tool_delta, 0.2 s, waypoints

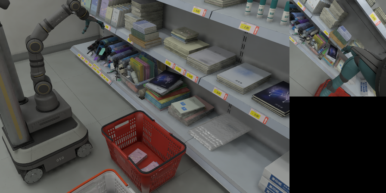R -319 582 1575, -2 100 4, 80 -1 60, 81, tips 12 -28 93, 18 106 93, 4 107 94. Base. Camera 1378, 0 56 83, 100 0 0

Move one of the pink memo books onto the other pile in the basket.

R500500500t500500500i500500500m500500500 B500484500
